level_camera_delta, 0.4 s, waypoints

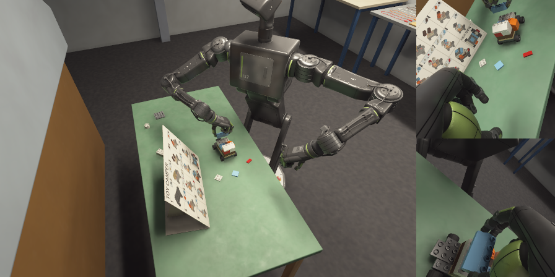R 27 903 973, -1 100 -1, 93 1 36, 57, tips 15 12 125, 24 85 125, 7 85 125, -10 42 56, -22 42 51. L 304 832 677, 0 100 1, 91 1 -43, 25, tips 16 -19 124, 15 -74 125, 6 -44 74, -10 -40 66, -22 -39 59. Base. Camera 1773, -3 69 72, 100 5 0

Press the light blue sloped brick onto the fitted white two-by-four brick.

R509516493500494499485t503535492i499481498m499481496r500500500l500500500 L500499501500500500499t500500500i500501500m500500500r500500500l500500500 B500500500
